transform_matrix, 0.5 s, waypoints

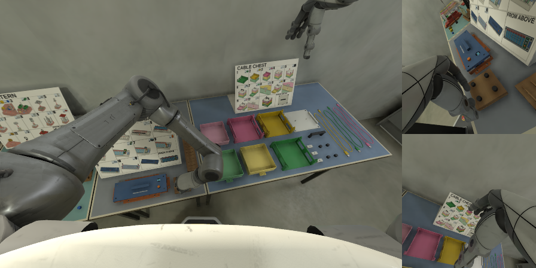R 630 -295 554, 0 0 -100, 100 0 0, 104, tips 9 -10 133, 25 112 135, 6 113 135, -11 113 131. L 332 69 57, -1 0 -100, 20 -98 0, 8, tips 17 -33 122, 18 -67 123, 7 -47 79, -11 -43 71. Base. Camera 128 -2 785, 57 1 -82, 1 -100 0
right matrix: -0.001 1.000 -0.002 0.630 1.000 0.001 0.002 -0.295 0.002 -0.002 -1.000 0.554; gripper: 0.104; thumb: 0.009 -0.010 0.133; index: 0.025 0.112 0.135; middle: 0.006 0.113 0.135; ring: -0.011 0.113 0.131
left matrix: 0.981 0.195 -0.006 0.332 0.195 -0.981 -0.003 0.069 -0.006 0.002 -1.000 0.057; gripper: 0.008; thumb: 0.017 -0.033 0.122; index: 0.018 -0.067 0.123; middle: 0.007 -0.047 0.079; ring: -0.011 -0.043 0.071
base: 0.000 0.000 0.000

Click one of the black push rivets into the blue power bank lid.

right matrix: -0.001 1.000 -0.003 0.630 1.000 0.001 0.001 -0.294 0.001 -0.003 -1.000 0.554; middle: 0.007 0.113 0.135
left matrix: 0.980 0.197 0.001 0.333 0.197 -0.980 -0.001 0.072 0.001 0.001 -1.000 0.023; thumb: 0.016 -0.034 0.121; index: 0.018 -0.068 0.124; middle: 0.007 -0.047 0.080; ring: -0.011 -0.043 0.072
